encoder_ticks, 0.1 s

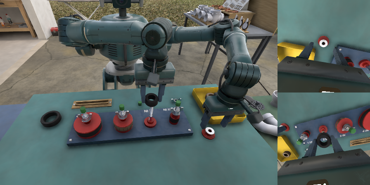R joints 113 -7 -96 52 -67 97 -120, 498 78 155, 1 0 -100, -1 -100 0, 45. L joints 113 40 -117 72 -70 85 -153, 558 298 63, 0 0 -100, 0 -100 0, 67. Torso joints 267. Base. Camera 837 -4 473, -76 8 -65, 10 99 1
3334,1964,951,2642,1290,3147,685,45,3334,2506,720,2868,1252,3015,303,67,267,0,0,2048

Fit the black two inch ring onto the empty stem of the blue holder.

3321,1965,946,2654,1283,3132,692,41,3333,2505,720,2867,1252,3015,303,67,267,0,0,2048
